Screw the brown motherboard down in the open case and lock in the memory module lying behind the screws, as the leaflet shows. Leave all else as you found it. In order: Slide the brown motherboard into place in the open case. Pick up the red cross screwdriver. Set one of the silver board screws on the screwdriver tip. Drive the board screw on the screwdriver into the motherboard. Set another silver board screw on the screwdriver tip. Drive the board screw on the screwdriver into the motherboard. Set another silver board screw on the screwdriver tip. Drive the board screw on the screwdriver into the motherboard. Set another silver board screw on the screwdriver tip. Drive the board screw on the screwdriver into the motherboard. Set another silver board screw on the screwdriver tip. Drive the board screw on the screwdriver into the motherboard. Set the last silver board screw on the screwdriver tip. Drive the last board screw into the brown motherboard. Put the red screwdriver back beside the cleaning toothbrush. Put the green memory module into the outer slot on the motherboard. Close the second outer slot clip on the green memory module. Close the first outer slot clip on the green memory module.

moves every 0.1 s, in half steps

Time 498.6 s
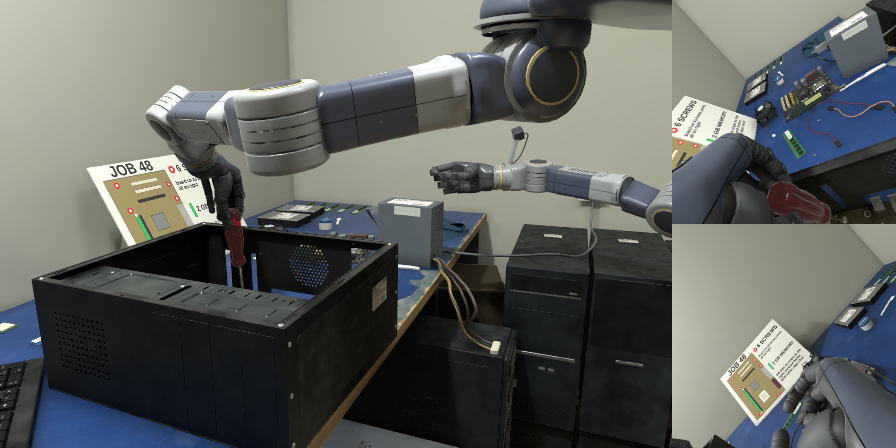C513 R559546558415505447447499585008t518531606i518563608m507544574r490540566l479539560e668556504 L453554488506599512493512401023t514471624i520432625m504434625r487438621l472435609e490507393

L504496500498420490500e510438455
Re496498503 L504498500497430492500
L504498500497438492500e502422501
L503496499497442492500
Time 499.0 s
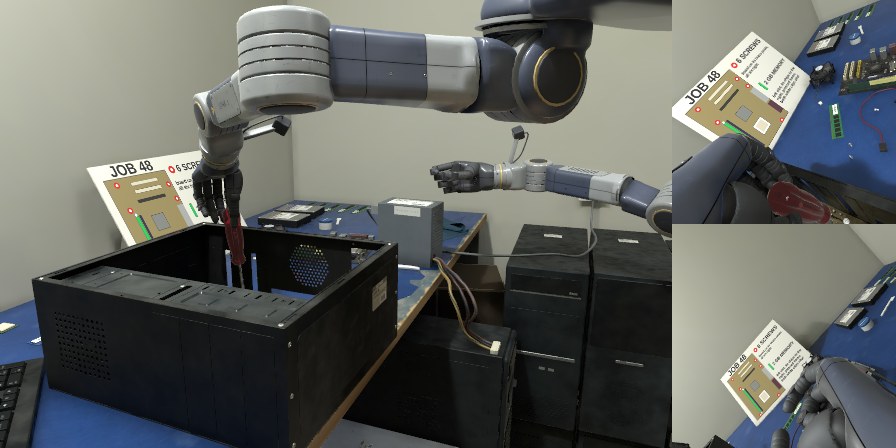C513 R559546558415505447447499585008t518531606i518563608m507544574r490540566l479539560e667556504 L454554488506599513547509412023t514471624i520432625m504434625r487438621l472435609e491491387

L505498498497442492500e500426527
L505494498497444492500e497450528
L507498499497444492500e492492525
L504500500497440494500e487524525
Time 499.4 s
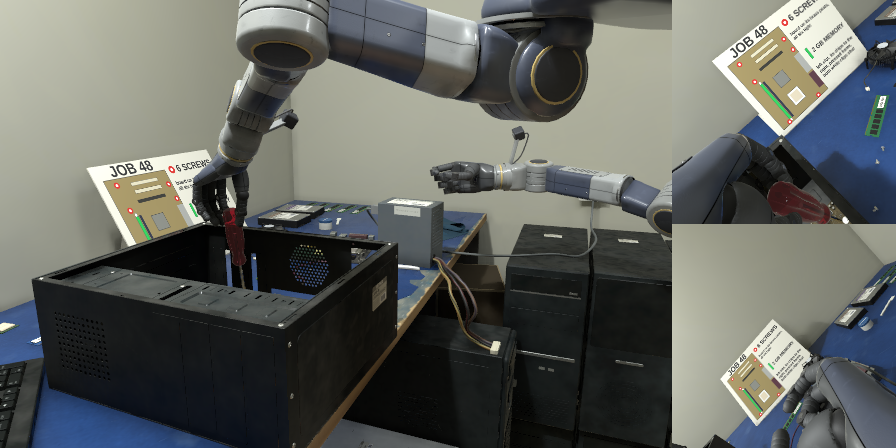C513 R560546558415505447447499585008t518531606i518563608m507544574r490540566l479539560e667556504 L454554488506599513579503439023t514471624i520432625m504434625r487438621l472435609e491481391

L502498501496422491500e480544543
L502496501495402488500
L504496502494392486500e480504600
L504496505494390486500
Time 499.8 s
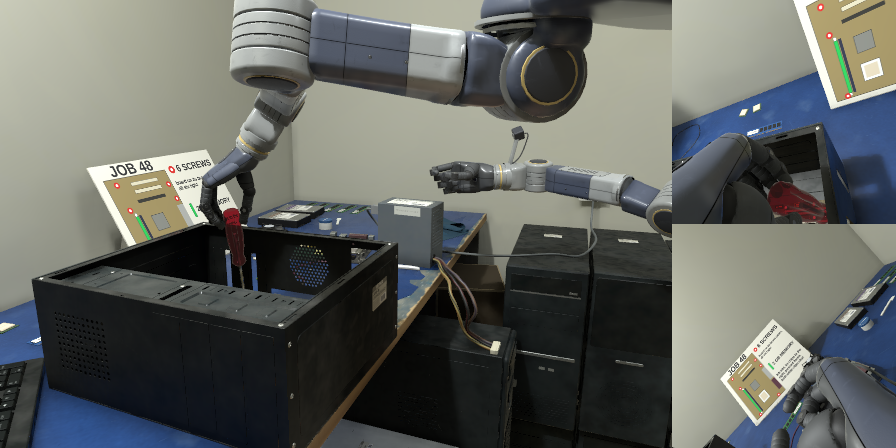C513 R559546558415505447447499585008t518531606i518563608m507544574r490540566l479539560e667556504 L454554488506599513600494504023t514471624i520432625m504434625r487438621l472435609e487486405

L504496502492392485500e493506613
L504498500492392485500e502502614
L504498500492390485500
L504498500492392485500e515522605
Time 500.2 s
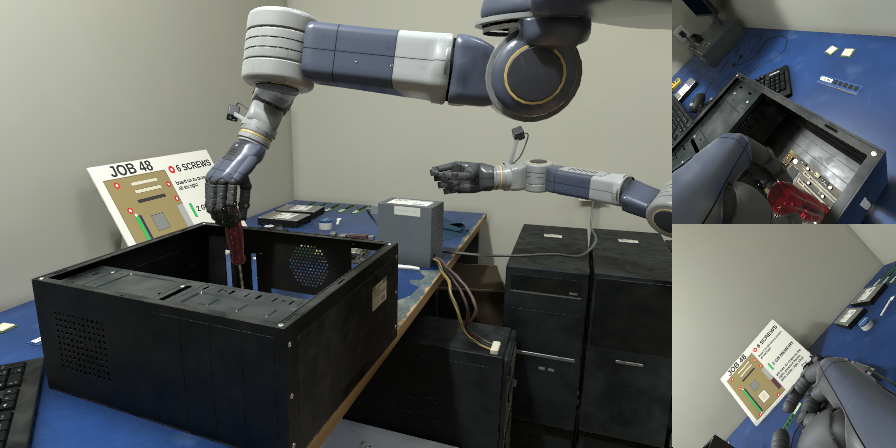C513 R559546558415505447447499585008t518531606i518563608m507544574r490540566l479539560e667556504 L454553489505599513563487577023t514471624i520432625m504434625r487438621l472435609e486487428

L506500501494398486500
L504498502495404488500
L504504500497432489500
L505510498498470495500
